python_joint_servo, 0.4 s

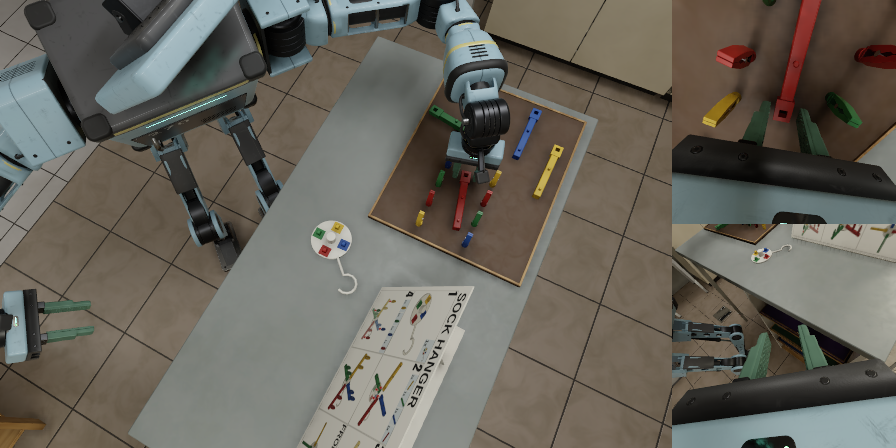R joints 61 64 -5 107 -60 88 -49, 458 -314 171, 11 81 -58, 99 -13 0, 37. L joints 115 82 -86 100 -92 87 -22, 461 510 32, 3 0 -100, -65 -76 -2, 35. Torso joints 343. Base. Camera 846 37 1058, -36 14 -92, 43 90 -4
right.servo_j([1.069, 1.119, -0.095, 1.869, -1.054, 1.536, -0.855])
right.gripper.move(0.037)
left.servo_j([2.011, 1.424, -1.493, 1.738, -1.600, 1.512, -0.390])
left.gripper.move(0.035)
torso.move(0.343)
base.move(0.000, 0.000, 0.000)

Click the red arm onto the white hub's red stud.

left.servo_j([2.004, 1.424, -1.495, 1.738, -1.602, 1.503, -0.389])
left.gripper.move(0.000)
